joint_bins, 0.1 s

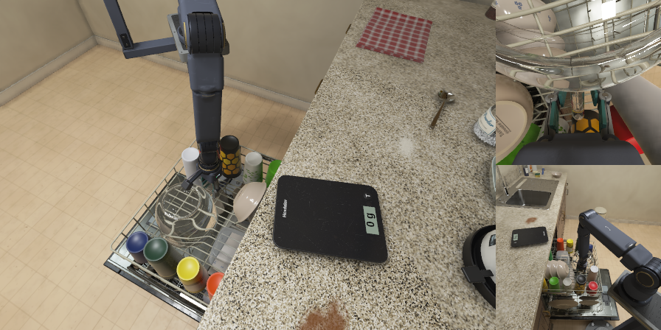R joints 6 80 -6 103 -2 -7 -128, 453 -92 637, 6 -10 -99, -83 -55 0, 40. Camera 913 -121 1414, -54 20 -82, 33 95 1

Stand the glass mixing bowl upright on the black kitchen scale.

128 128 128 128 128 128 128 0
